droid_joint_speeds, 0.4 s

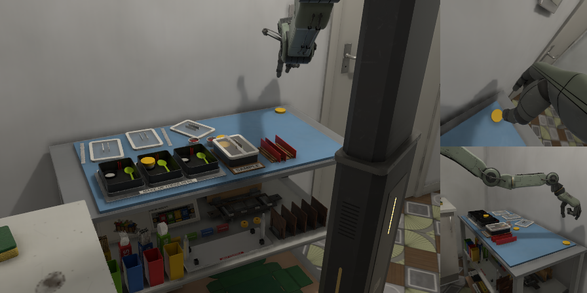R joints 55 47 48 -12 -59 38, 541 -663 1023, 21 1 -98, 6 -100 0, 36, tips 20 18 148, 20 94 150, 8 52 90, -13 48 80. Torso joints 779. Base. Camera -414 986 1599, 55 -70 -45, -78 -62 1

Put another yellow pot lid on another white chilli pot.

[0.00, -0.01, -0.02, 0.00, 0.03, 0.01, 0.69, 0.000, 0.000, 0.000, 0.000, 0.000, 0.000, 0.000, 0.000, 0.000, 0.000, 0.000, 0.000, -0.089, 0.000, 0.000, 0.000]
